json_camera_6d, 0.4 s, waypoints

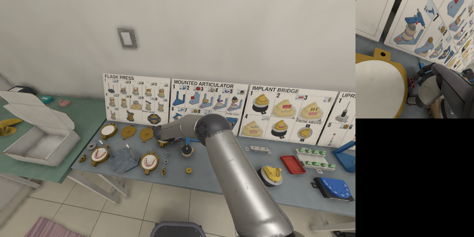R -1 133 738, 3 68 74, 82 -44 38, 13, tips 14 21 91, 14 58 92, 5 37 63, -8 34 56. Base. Head 2 46. Camera 626, 0 -69 -72
{"arm": {"position": [-0.001, 0.133, 0.738], "rotation": [-0.579, -0.591, 0.562, 0.815, -0.441, 0.375], "gripper": 0.013, "thumb": [0.014, 0.021, 0.091], "index": [0.014, 0.058, 0.092], "middle": [0.005, 0.037, 0.063], "ring": [-0.008, 0.034, 0.056]}, "base": [0.000, 0.000, 0.000], "head": [0.038, 0.807]}

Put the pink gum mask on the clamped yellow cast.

{"arm": {"position": [-0.001, 0.136, 0.741], "rotation": [-0.578, -0.592, 0.561, 0.815, -0.441, 0.375], "gripper": 0.008, "thumb": [0.014, 0.026, 0.090], "index": [0.014, 0.053, 0.092], "middle": [0.005, 0.037, 0.063], "ring": [-0.008, 0.034, 0.056]}, "base": [0.000, 0.000, 0.000], "head": [0.038, 0.807]}
